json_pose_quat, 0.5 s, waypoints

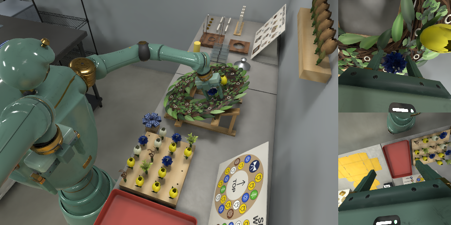R 307 -164 432, 0 0 -100, 0 100 0, 110. L 584 492 187, 44 1 -90, 90 1 44, 60. Base. Camera 662 -338 971, -24 62 -75, 94 35 -1
{"right": {"position": [0.307, -0.164, 0.432], "rotation": [0.000, 0.000, -1.000, 0.000], "gripper": 0.110}, "left": {"position": [0.584, 0.492, 0.187], "rotation": [0.158, 0.685, 0.693, 0.161], "gripper": 0.060}, "base": [0.000, 0.000, 0.000]}

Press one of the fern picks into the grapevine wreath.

{"left": {"position": [0.543, 0.487, 0.271], "rotation": [0.153, 0.686, 0.695, 0.154]}}
